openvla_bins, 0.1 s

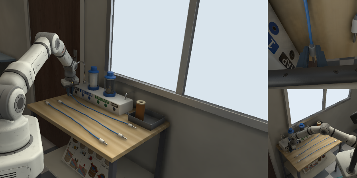R -443 31 1555, -17 80 57, -77 25 -59, 15. Camera 616, 8 -94 -33

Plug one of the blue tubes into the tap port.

126 125 126 125 143 134 0
